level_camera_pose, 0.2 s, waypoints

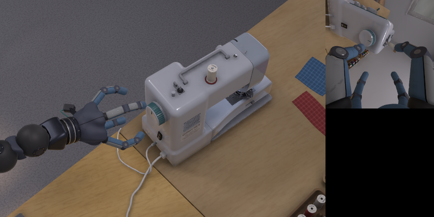R -75 1111 686, 81 34 48, 47 -87 -16, 96, tips 0 -56 147, 56 0 146, 0 56 147, -56 0 147. Base. Camera 1434, 0 85 53, 100 0 0
R481778422581534548547413484096t500500500i500500500m500500500r500500500 B500500500

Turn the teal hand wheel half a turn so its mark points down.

R482778423580525554546416471096i500500501
